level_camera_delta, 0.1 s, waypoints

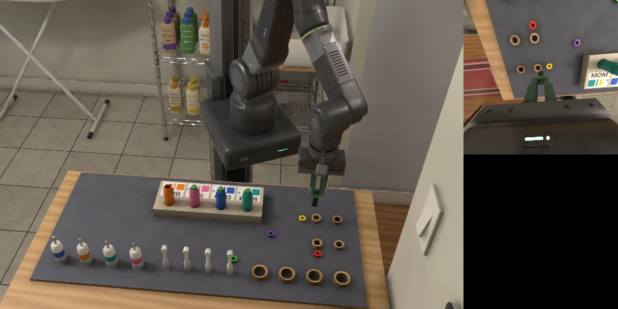R 212 903 909, 0 100 -1, -99 0 10, 12. Base. Camera 1026, 0 65 76, 100 0 0

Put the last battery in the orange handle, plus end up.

R410460510501499500488 B500500500
